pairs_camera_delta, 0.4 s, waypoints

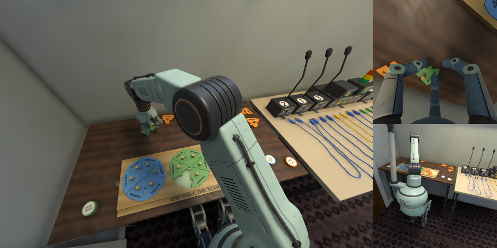R -189 25 669, 0 66 75, -98 16 -14, 38, tips 0 -27 146, 23 14 147, -23 13 146. Base. Head -13 50. Camera 1367, 0 -65 -76

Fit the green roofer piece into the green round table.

position x=-10 y=-44 z=+40 rotation rx=+0.4 ry=+1.1 rz=+1.0 grip=+1 thumb thumb_x=+0 thumb_y=+0 thumb_z=+0 index index_x=+0 index_y=+0 index_z=+0 middle middle_x=+1 middle_y=+0 middle_z=+0 | base forward=+0 left=+0 turn_left=+0.0
